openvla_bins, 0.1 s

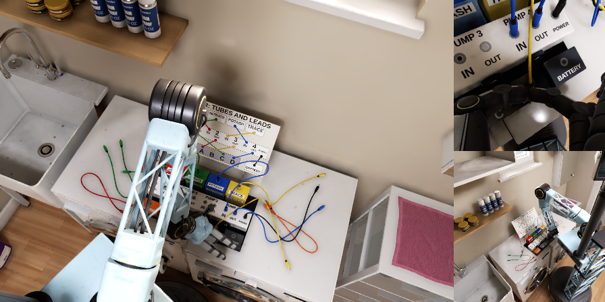R -61 306 1358, 40 27 87, 60 65 -48, 0, tips 0 -14 157, 30 116 164, 0 8 157, -30 112 167. Base. Camera 1401, 5 -48 -88

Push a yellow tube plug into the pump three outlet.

129 128 127 128 128 128 31 128 128 128 128 128 128 128 128 128 128 130 127 128 128 128
